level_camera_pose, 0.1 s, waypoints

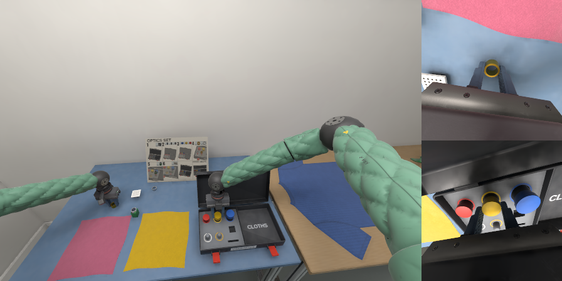R 39 773 464, 2 98 -21, 99 0 10, 37. L -566 819 556, 0 100 0, -99 0 -11, 29. Base. Camera 837, 0 55 83, 100 0 0
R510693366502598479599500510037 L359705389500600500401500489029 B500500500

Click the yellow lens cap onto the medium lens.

R510695366502598479599500510025 L359705389500600500401500489018
